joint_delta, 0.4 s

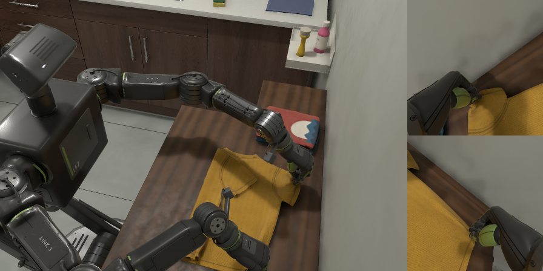R joints 82 32 -77 83 -128 72 -128, 635 -149 32, 3 0 -100, 100 0 3, 0, tips 15 42 124, 21 52 126, 4 50 127, -13 47 122, -28 49 109. L joints 89 19 -82 51 63 -63 36, 718 149 52, 2 0 -100, -100 0 -2, 0, tips 13 -51 123, 21 -47 125, 3 -49 126, -13 -47 122, -27 -48 109. Torso joints 328. Base. Camera 624 -615 933, -18 70 -70, 97 26 1

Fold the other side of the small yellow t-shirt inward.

R506515502539487508521500t506543473i497472486m501485491r500500500l500500500 L525552492614488466561500t509460473i497523487m503515492r500500500l500500500 T502 B500500500
